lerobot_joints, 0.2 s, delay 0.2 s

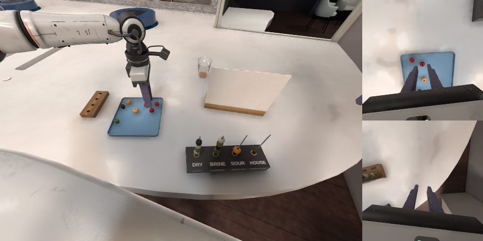R joints -66 147 60 42 115 -94 -162, 599 -395 177, 0 0 -100, -24 -97 0, 30. L joints 107 52 -109 96 -80 84 -23, 483 290 67, 0 0 -100, -91 -42 0, 32. Torso joints 399. Base. Head 20 51. Camera 142 26 443, 60 22 -77, 34 -94 0
{"right_j1.pos": -66.1, "right_j2.pos": 146.5, "right_j3.pos": 60.4, "right_j4.pos": 41.6, "right_j5.pos": 114.7, "right_j6.pos": -94.4, "right_j7.pos": -162.3, "right_grip.pos": 23, "left_j1.pos": 106.6, "left_j2.pos": 52.1, "left_j3.pos": -108.7, "left_j4.pos": 96.2, "left_j5.pos": -80.4, "left_j6.pos": 83.8, "left_j7.pos": -23.3, "left_grip.pos": 25, "t1.pos": 399.4, "forward.pos": 0.0, "left.pos": 0.0, "turn_left.pos": 0.0, "pan.pos": 19.9, "tilt.pos": 50.6}

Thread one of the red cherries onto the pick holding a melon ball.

{"right_j1.pos": -66.1, "right_j2.pos": 146.6, "right_j3.pos": 60.3, "right_j4.pos": 41.5, "right_j5.pos": 114.7, "right_j6.pos": -94.5, "right_j7.pos": -162.3, "right_grip.pos": 23, "left_j1.pos": 104.7, "left_j2.pos": 51.7, "left_j3.pos": -109.1, "left_j4.pos": 96.0, "left_j5.pos": -81.7, "left_j6.pos": 81.9, "left_j7.pos": -23.1, "left_grip.pos": 25, "t1.pos": 399.3, "forward.pos": 0.0, "left.pos": 0.1, "turn_left.pos": 0.0, "pan.pos": 19.8, "tilt.pos": 50.6}
